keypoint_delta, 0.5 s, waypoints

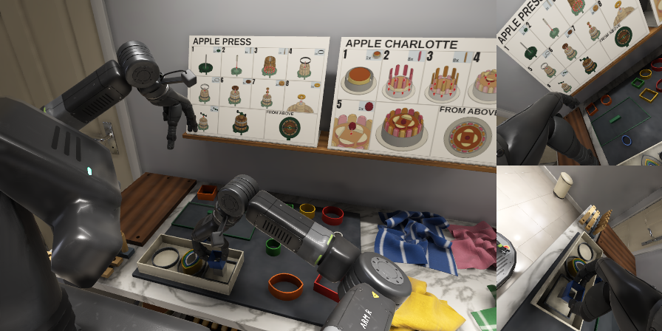R -95 564 555, 18 98 9, -94 14 30, 30, tips 15 24 124, 23 69 125, 6 69 125, -10 43 56, -22 41 51. L -178 300 716, 0 100 0, -30 0 -95, 96, tips 15 12 123, 23 -106 124, 6 -106 125, -10 -40 66, -21 -39 60. Base. Camera 1505, -1 48 88, 100 2 0

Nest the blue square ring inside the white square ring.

R513506507473507496500500488t502517496i499491498m499492497r500500500l501499501 L500500500t500500500i500500500r500500500l500500500 B500500500
